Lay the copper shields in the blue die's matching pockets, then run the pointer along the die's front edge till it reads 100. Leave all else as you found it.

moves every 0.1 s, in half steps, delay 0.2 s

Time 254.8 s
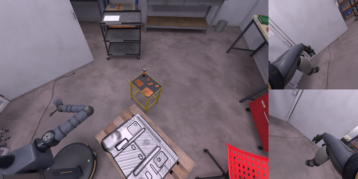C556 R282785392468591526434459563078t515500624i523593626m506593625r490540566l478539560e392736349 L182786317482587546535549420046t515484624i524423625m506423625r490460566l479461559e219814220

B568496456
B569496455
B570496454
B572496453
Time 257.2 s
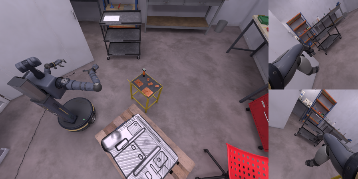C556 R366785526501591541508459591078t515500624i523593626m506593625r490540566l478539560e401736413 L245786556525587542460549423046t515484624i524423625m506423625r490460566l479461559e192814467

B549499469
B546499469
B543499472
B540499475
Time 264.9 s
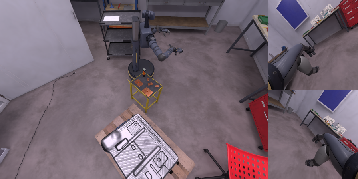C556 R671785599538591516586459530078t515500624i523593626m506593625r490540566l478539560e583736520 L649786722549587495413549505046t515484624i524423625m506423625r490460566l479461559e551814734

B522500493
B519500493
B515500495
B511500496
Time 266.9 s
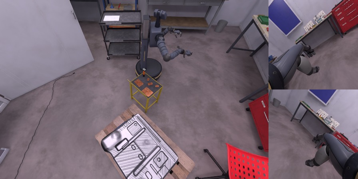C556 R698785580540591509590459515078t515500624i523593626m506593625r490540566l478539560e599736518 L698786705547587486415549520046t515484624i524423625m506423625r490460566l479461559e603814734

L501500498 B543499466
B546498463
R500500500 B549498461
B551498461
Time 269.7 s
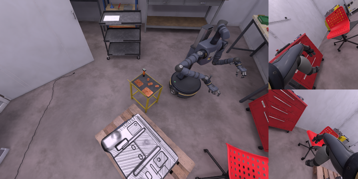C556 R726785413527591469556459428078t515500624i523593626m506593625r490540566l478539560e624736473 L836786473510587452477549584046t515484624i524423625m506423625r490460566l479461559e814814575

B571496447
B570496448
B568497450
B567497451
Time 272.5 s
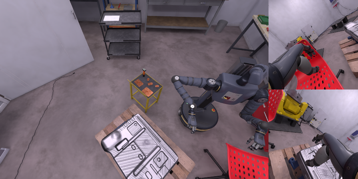C556 R633785318496591459485459410078t515500624i523593626m506593625r490540566l478539560e607736433 L752786279472587460546549574046t515484624i524423625m506423625r490460566l479461559e810814360

hold
hold
hold
hold
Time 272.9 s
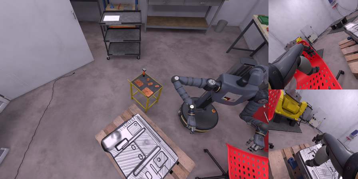C556 R632785318496591459484459410078t515500624i523593626m506593625r490540566l478539560e606736432 L750786277472587460547549573046t515484624i524423625m506423625r490460566l479461559e808814357

hold
hold
B501500497
B503500492
B505500486
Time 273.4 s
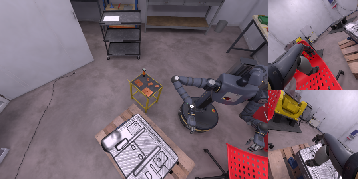C556 R632785318495591459484459410078t515500624i523593626m506593625r490540566l478539560e606736433 L750786277472587460547549573046t515484624i524423625m506423625r490460566l479461559e808814357

B506500481
B508500475
R499500502 B510500470
L498500499 B512500465
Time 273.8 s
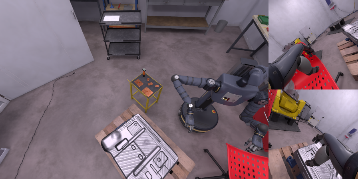C556 R626785322493591460480459411078t515500624i523593626m506593625r490540566l478539560e607736438 L742786275470587461551549571046t515484624i524423625m506423625r490460566l479461559e804814351

B513500460
B515499455
B517499450
L498500499 B518499447
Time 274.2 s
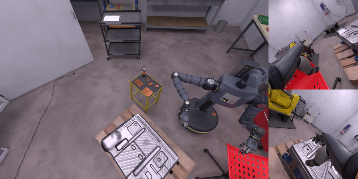C556 R616785330490591460471459413078t515500624i523593626m506593625r490540566l478539560e608736447 L727786271466587465557549566046t515484624i524423625m506423625r490460566l479461559e797814342

B519499443
R499498502 B520499439
B522499435
L499500502 B523498431
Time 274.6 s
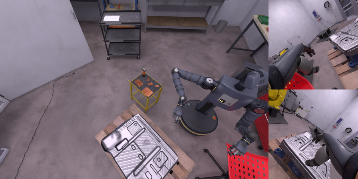C556 R601785345483591463457459419078t515500624i523593626m506593625r490540566l478539560e613736462 L701786269461587471568549555046t515484624i524423625m506423625r490460566l479461559e781814327

B524498427
B524498427
B525498425
B526498422
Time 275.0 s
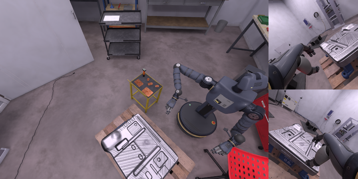C556 R584785372475591468439459432078t515500624i523593626m506593625r490540566l478539560e626736484 L662786274455587481579549537046t515484624i524423625m506423625r490460566l479461559e751814309

R499502502 B527498420
B527498419
B527498417
B527497417
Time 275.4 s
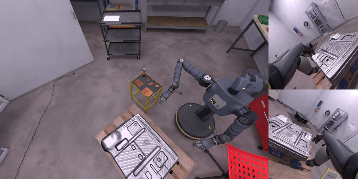C556 R575785398468591474426459447078t515500624i523593626m506593625r490540566l478539560e638736497 L631786285452587491585549519046t515484624i524423625m506423625r490460566l479461559e728814301

B527497416
B527497418
B527497420
B527497420
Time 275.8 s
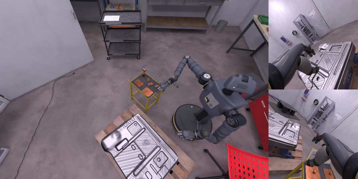C556 R572785432463591483414459468078t515500624i523593626m506593625r490540566l478539560e659736511 L596786309451587504587549496046t515484624i524423625m506423625r490460566l479461559e695814299

B527498421
B526498423
B525498424
B524498425
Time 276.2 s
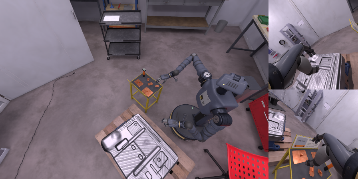C556 R578785467459591494409459493078t515500624i523593626m506593625r490540566l478539560e687736520 L567786343454587518583549472046t515484624i524423625m506423625r490460566l479461559e655814307

B524498428
B523498431
B521498435
R501498498 B520498438
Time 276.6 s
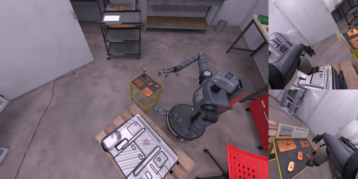C556 R589785491459591503410459512078t515500624i523593626m506593625r490540566l478539560e703736521 L553786372459587527575549456046t515484624i524423625m506423625r490460566l479461559e635814316

R501498498 B519498442
B518498447
B516498451
B514498455
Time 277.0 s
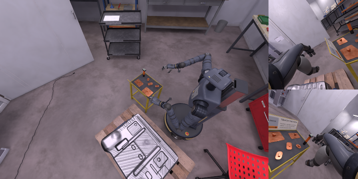C556 R606785513461591511414459531078t515500624i523593626m506593625r490540566l478539560e725736518 L544786405466587535564549441046t515484624i524423625m506423625r490460566l479461559e611814335

L501498498 B513498460
B511498465
R498500499 B510498471
B508499475
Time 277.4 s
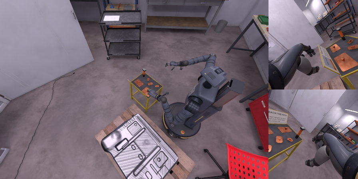C556 R617785524462591516419459542078t515500624i523593626m506593625r490540566l478539560e734736515 L543786424470587539556549433046t515484624i524423625m506423625r490460566l479461559e602814344

B506499481
L499500497 B504499485
R498500499 B503499490
R498500499
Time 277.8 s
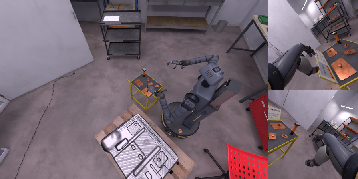C556 R625785531464591519422459548078t515500624i523593626m506593625r490540566l478539560e741736512 L543786437473587541551549429046t515484624i524423625m506423625r490460566l479461559e595814353

hold
L501500498
hold
hold
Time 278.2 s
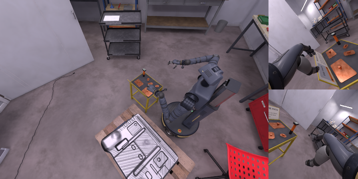C556 R626785532464591520423459549078t515500624i523593626m506593625r490540566l478539560e742736512 L543786438474587541550549429046t515484624i524423625m506423625r490460566l479461559e595814353

hold
hold
hold
hold
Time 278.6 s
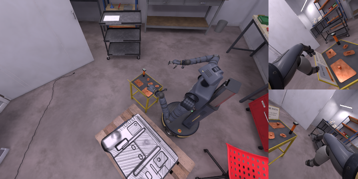C556 R626785532464591520423459549078t515500624i523593626m506593625r490540566l478539560e742736512 L543786438474587542550549428046t515484624i524423625m506423625r490460566l479461559e595814353

R500504500 L500504500 B500500500
R500514500e500514500 L500514500e500514500
R500528500e500530500 L500528500e497530501
R500542500e500540500 L500542500e500540500
R500550500e497544501 L500550500e508544495
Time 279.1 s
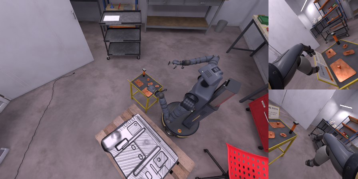C556 R626788532464591520423459549078t515500624i523593626m506593625r490540566l478539560e742737512 L543788438474587542550549428046t515484624i524423625m506423625r490460566l479461559e595815353

R500548500e497542501 L500548500e508542496
R500542500e500540500 L500542500e503540499
R500536500e500540500 L500538500e498540499
R500538500e500540500 L500538500e498540499
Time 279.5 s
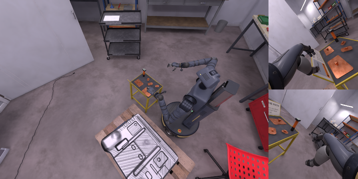C556 R626799532464591520423459549078t515500624i523593626m506593625r490540566l478539560e742749512 L543800438474587542550549428046t515484624i524423625m506423625r490460566l479461559e596826353

R500540500e500540500 L500538500e500540500
R500540500e500540500 L500538500e500540500
R500538500e500538500 L500540500e500540500
R500532500e500538500 L501532498e494540504
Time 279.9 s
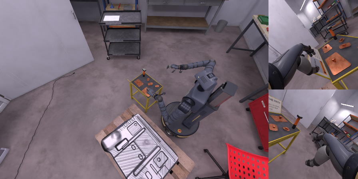C556 R626807532464591520423459549078t515500624i523593626m506593625r490540566l478539560e742756512 L543808438474587542550549428046t515484624i524423625m506423625r490460566l479461559e596833353

R498518499e503532499 L501518498e489530507
hold
hold
hold
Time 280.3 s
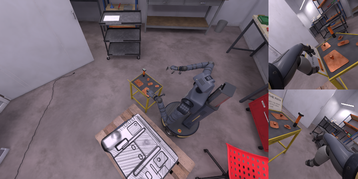C556 R626813532464591520423459549078t515500624i523593626m506593625r490540566l478539560e742764512 L543813438474587542550549428046t515484624i524423625m506423625r490460566l479461559e594841354

hold
hold
L500502513498500499500
L500502528496500499500
L502502546495498496500
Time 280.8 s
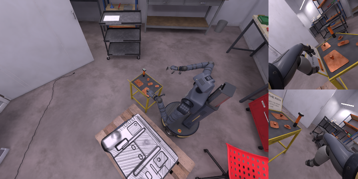C556 R626813532464591520423459549078t515500624i523593626m506593625r490540566l478539560e742764512 L543813438474587541550549428046t515484624i524423625m506423625r490460566l479461559e594841354

L504506559493498495500e469492548
L500514570488498493500e456484550
L495524577486498493500e452478550
L495532571486498493500e458478540
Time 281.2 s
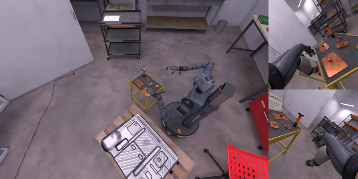C556 R626813532464591520423459549078t515500624i523593626m506593625r490540566l478539560e742764512 L544814448476589538552545427046t515484624i524423625m506423625r490460566l479461559e590840362

L497540554488498493500e478486530
L498540535493500495500
L499538521495500496500
L499530508
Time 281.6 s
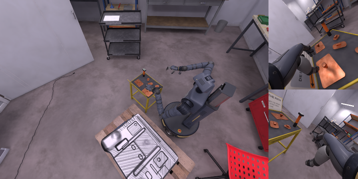C556 R626813532464591520423459549078t515500624i523593626m506593625r490540566l478539560e742764512 L543823463481595526555533423046t515484624i524423625m506423625r490460566l479461559e582836372

L499522502
hold
L500504500
hold
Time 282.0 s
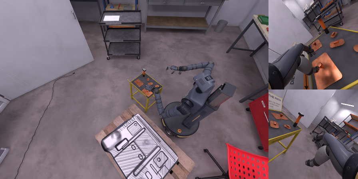C556 R626813532464591520423459549078t515500624i523593626m506593625r490540566l478539560e742764512 L543829465482595525556530423046t515484624i524423625m506423625r490460566l479461559e584837372

hold
L501516498t500495500i500504500m500504500
L501534498
L500540500t500495500i500505500m500504500
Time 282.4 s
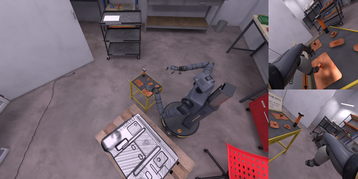C556 R626813532464591520423459549078t515500624i523593626m506593625r490540566l478539560e742764512 L543829465482595525556531423045t515484624i524423625m506423625r490460566l479461559e584837371

L500538500t500496500i500504500m500504500
L500530500t500496500i500504500m500504500
L501522498t500496500i500504500m500504500
L500510500t500496500i500504500m500504500
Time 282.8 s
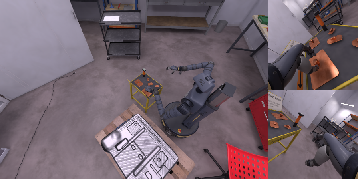C556 R626813532464591520423459549078t515500624i523593626m506593625r490540566l478539560e742764512 L543837465482595525556531423035t515479624i524428625m506428625r490460566l479461559e587838368

Lt500496500i500504500m500504500
L500500500t500496500i500504500m500504500
Lt500496500i500504500m500504500
Lt500501500i500504500m500504500
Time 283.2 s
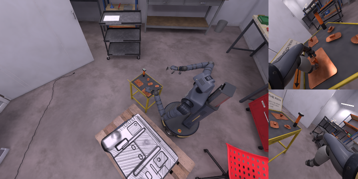C556 R626813532464591520423459549078t515500624i523593626m506593625r490540566l478539560e742764512 L543840465482595525556531423026t515474624i524433625m506433625r490460566l479461559e588839367

Lt500501500i500504500m500504500
Li500504500m500504500
Li500505500m500502500
Lt500495499i500502499
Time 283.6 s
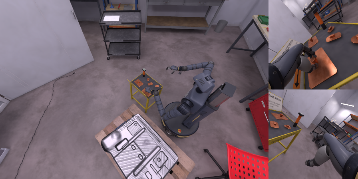C556 R626813532464591520423459549078t515500624i523593626m506593625r490540566l478539560e742764512 L543840465482595525556531423020t515474625i524439626m506438625r490460566l479461559e588839367

Lt501486497i499505498m500505498r500500497l500500498
Lt502480494i498508497m500508496
Lt501485496i499506498m500506497r500500497l500500497
Lt501485496i499508498m500508497r500500497
Lt501485496r500500497l501499498
Lr500500497l501499498
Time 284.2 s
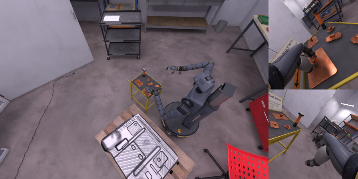C556 R626813532464591520423459549078t515500624i523593626m506593625r490540566l478539560e742764512 L543840465482595525556531423016t515471624i524440625m506439625r490460562l479461556e588839367

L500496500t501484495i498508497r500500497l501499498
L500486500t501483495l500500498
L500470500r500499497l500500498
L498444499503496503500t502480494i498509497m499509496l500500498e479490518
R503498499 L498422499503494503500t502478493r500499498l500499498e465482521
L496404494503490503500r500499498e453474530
